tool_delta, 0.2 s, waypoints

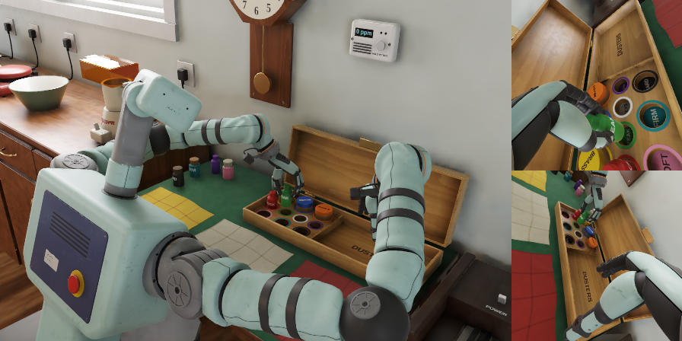R 232 531 827, 0 100 0, -5 0 100, 81, tips 13 -10 103, 18 89 104, 3 90 105. L 88 645 1156, 0 100 0, -99 0 16, 23, tips 12 -21 104, 17 -56 105, 4 -58 106. Base. Camera 733, 0 45 89, 100 0 0

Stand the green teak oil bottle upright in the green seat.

R500500500500500500500 L499500520501500500485t501490498i500504499m500504499 B500500500
